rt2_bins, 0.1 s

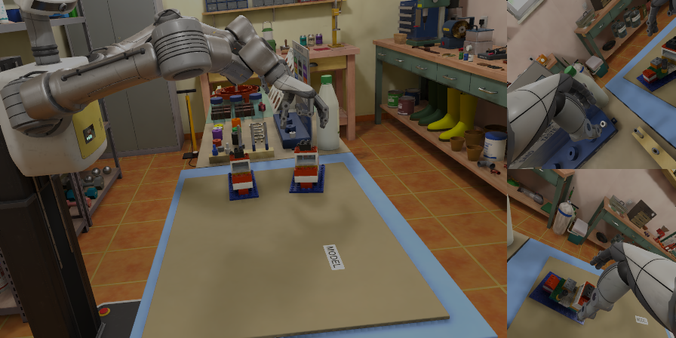R 731 -24 185, 1 1 -100, 97 -22 1, 96, tips 10 -5 134, 25 108 136, 7 107 136, -11 43 71. L 684 272 228, 0 0 -100, -98 21 0, 44, tips 14 -21 134, 26 -81 135, 7 -81 135, -11 -44 71. Base. Camera 575 -1170 520, 0 93 -37, 99 -4 -9

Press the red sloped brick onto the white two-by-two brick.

0 126 124 132 128 128 128 0 128 128 128 128 129 128 128 128 128 128 128 128 128 128 128 128 128 128 147 128 128 128 128 128 128 128 128 128 128 128 128 128 128 128
